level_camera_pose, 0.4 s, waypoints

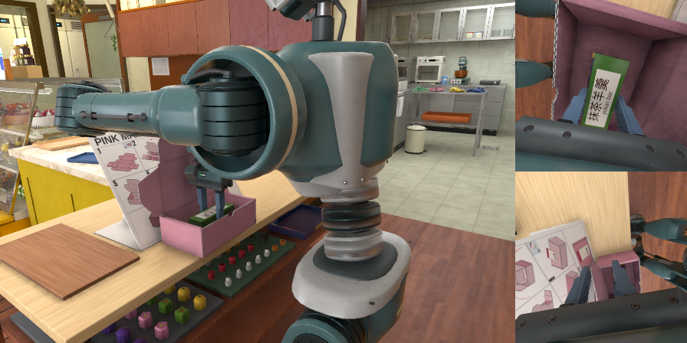R -60 209 1033, -3 100 -6, 83 -1 -55, 35. L -126 367 854, 0 100 0, -83 0 56, 45. Base. Camera 430, -1 29 96, 100 2 0
R485552508497600494583499445035 L469592464500600500417500556045 B500500500

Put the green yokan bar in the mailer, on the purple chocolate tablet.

L469596464500600500417500556057
